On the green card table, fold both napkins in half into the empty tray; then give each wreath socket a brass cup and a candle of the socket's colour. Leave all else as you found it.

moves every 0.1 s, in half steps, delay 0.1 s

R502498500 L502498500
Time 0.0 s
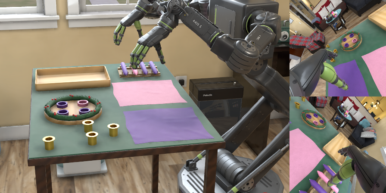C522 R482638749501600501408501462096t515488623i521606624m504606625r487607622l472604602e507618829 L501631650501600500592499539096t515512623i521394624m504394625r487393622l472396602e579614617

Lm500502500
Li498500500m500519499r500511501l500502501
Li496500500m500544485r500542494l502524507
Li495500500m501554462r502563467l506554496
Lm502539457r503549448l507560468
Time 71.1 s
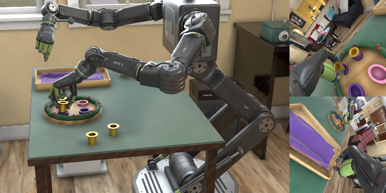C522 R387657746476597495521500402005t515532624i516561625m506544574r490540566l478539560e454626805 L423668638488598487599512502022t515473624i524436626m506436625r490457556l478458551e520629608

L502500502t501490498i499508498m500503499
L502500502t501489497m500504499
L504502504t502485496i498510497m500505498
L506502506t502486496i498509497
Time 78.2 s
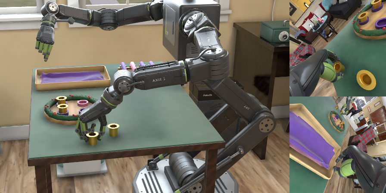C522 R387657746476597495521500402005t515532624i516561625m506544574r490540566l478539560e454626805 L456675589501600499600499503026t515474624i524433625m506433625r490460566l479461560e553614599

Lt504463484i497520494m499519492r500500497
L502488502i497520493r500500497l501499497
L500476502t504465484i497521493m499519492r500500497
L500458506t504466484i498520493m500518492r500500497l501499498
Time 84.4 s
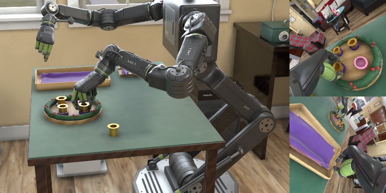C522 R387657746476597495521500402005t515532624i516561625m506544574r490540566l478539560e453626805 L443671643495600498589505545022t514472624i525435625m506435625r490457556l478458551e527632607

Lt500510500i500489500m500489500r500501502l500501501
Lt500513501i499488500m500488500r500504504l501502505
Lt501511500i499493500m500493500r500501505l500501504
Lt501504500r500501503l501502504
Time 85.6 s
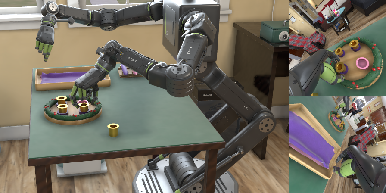C522 R387657746476597495521500402005t515532624i516561625m506544574r490540566l478539560e454626805 L444666642495600498589506545047t515484624i524422625m506422625r490459565l479461559e527631606

L546464444
L561480422502500496500
L571492410
L575496405502500496500
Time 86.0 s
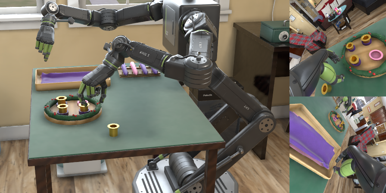C522 R387657746476597494521500402005t515532624i516561625m506544574r490540566l478539560e454626805 L454660628497600499589503546047t515484624i524422625m506422625r490460566l479461559e540622601

L573500411502502496500
L565504418500502496500
L550514436
L536522457500500498500
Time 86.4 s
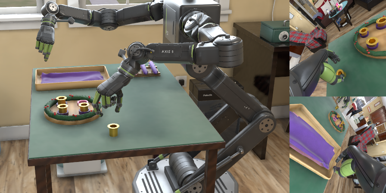C522 R387657746476597495521500402005t515532624i516561625m506544574r490540566l478539560e454626805 L469661609500600500590500545047t515484624i524422625m506422625r490460566l479461559e563604599

L521522477
L508518492
L502512500
hold
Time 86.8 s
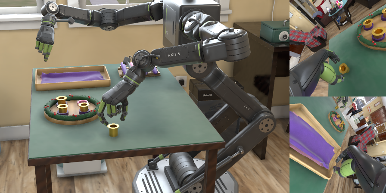C522 R387657746476597495521500402005t515532624i516561625m506544574r490540566l478539560e453626805 L473666604500600500590500544047t515484624i524422625m506422625r490460566l479461559e568599601

hold
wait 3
L502502504
L500508506
L500516508
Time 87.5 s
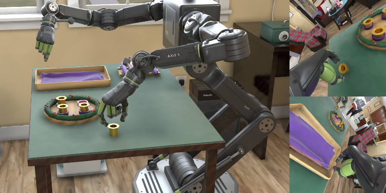C522 R387657746476597495521500402005t515532624i516561625m506544574r490540566l478539560e453626805 L473666604500600500589500545047t515484624i524422625m506422625r490460566l479461559e567599601

L500522506
L502526504
L502524504
L502516502
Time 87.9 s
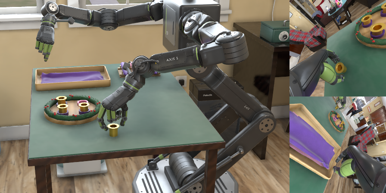C522 R387657746476597495521500402005t515532624i516561625m506544574r490540566l478539560e453626805 L472672605501600500590499545047t515484624i524422625m506422625r490460566l479461559e566601600

L502510502
hold
hold
hold
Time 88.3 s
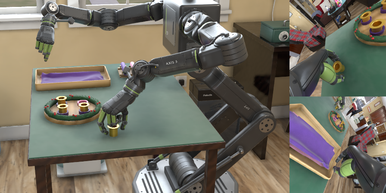C522 R387657746476597495521500402005t515532624i516561625m506544574r490540566l478539560e453626805 L472675605500600500589500545047t515484624i524422625m506422625r490460566l479461559e565602600

Lt500489500i500511500m500512500
hold
L500498500t500489500i500511500m500511500
Lt500498500i500505500
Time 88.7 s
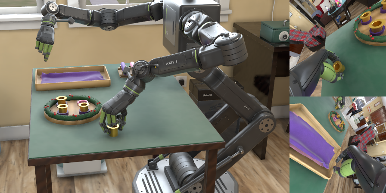C522 R387657746476597495521500402005t515532624i516561625m506544574r490540566l478539560e453626805 L472675605500600500589500545028t515475624i524432625m506433625r490460566l479461559e565602600

Lt500503500i500501500m500501500
Lt501487496i499506498m500506497r500499499l500499499
Lt503471490i498513495m499514493r500500497l500500498
Lt504462484i497519493m499518491l501500497
